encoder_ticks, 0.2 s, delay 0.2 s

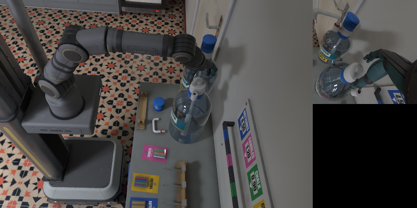R joints 24 25 20 67 14 60 -39, 587 -20 375, 0 0 -100, 89 46 0, 73, tips 13 -4 105, 20 82 106, 5 82 105. Torso joints 524. Base. Camera 407 -597 1010, 3 58 -81, 100 1 5
2317,2329,2273,2806,2209,2728,1601,73,13,-4,105,20,82,106,5,82,105,524,0,0,2048

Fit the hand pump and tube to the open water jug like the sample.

2327,2330,2276,2868,2221,2675,1577,74,13,-5,105,20,82,106,5,82,105,524,0,0,2048
